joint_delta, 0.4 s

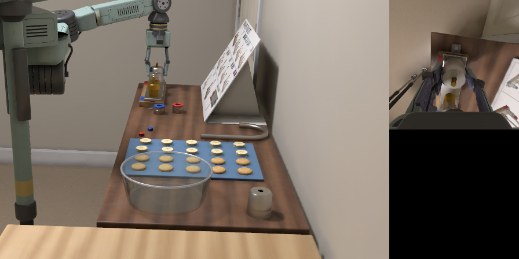R joints -62 100 82 71 83 101 109, 774 269 69, 0 0 -100, 87 -49 0, 49. Torso joints 618. Base. Camera -377 -1419 558, 59 74 -33, 79 -61 5

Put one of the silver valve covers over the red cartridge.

R500499500500500499500513
